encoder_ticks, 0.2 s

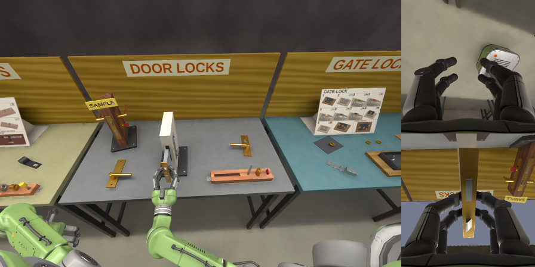R joints -65 -1 4 93 70 76 152, 480 123 169, 100 1 2, -1 100 -1, 7, tips 19 -10 145, 18 13 146, -18 12 145, -18 -11 145. L joints 60 -9 58 44 43 -124 87, 277 542 -24, -7 -11 -99, 24 -97 9, 42, tips 18 29 147, 18 -29 147, -18 -29 147, -18 29 147. Torso joints 761. Base. Head -3 45. Camera 113 -3 761, 71 -3 -71, -5 -100 0
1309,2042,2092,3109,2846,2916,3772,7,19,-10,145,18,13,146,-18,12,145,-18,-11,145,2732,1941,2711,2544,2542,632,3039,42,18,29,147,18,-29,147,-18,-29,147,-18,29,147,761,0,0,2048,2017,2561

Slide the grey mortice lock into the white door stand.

1314,2041,2093,3112,2851,2906,3773,0,19,29,116,18,-40,96,-18,-40,97,-18,39,100,2733,1941,2711,2545,2542,632,3039,42,18,29,147,18,-29,147,-18,-29,147,-18,29,147,761,0,0,2048,2017,2561
